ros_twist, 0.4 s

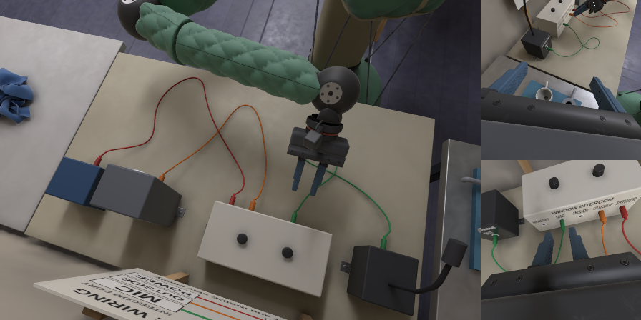R 725 -404 950, 70 -26 -67, -36 -93 0, 29. L 778 39 1098, 6 -82 -56, -98 6 -20, 110. Camera 849 -513 1529, -32 -4 -95, 7 99 -7

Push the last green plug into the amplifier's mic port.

right_twist: {linear: {x: -0.067, y: 0.023, z: 0.112}, angular: {x: 0.00, y: 0.01, z: 0.00}}
right_gripper: {position: 0.070}
left_twist: {linear: {x: 0.001, y: -0.001, z: 0.000}, angular: {x: 0.00, y: 0.00, z: 0.00}}
left_gripper: {position: 0.110}
